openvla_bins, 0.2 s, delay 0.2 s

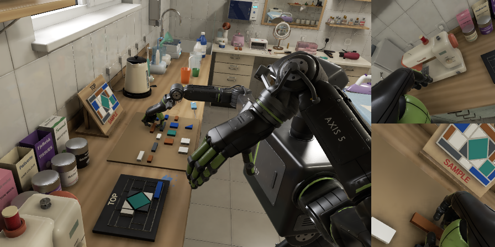R -159 20 1403, -7 87 48, -99 -12 7, 11, tips 17 29 107, 17 66 108, 6 44 74, -10 40 66, -22 39 60. L 69 94 546, -7 87 48, 98 -3 20, 96, tips 15 12 123, 21 -106 124, 4 -106 125, -13 -107 122, -28 -104 102. Base. Camera 725, 7 -87 -48

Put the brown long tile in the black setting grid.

128 128 128 128 128 128 17 129 132 128 129 124 128 128 128 128 128 128 128 128 128 128 128 128 128 128 128 128 255 128 128 128 128 128 128 128 128 128 128 128 128 128 128 128 128 128 128
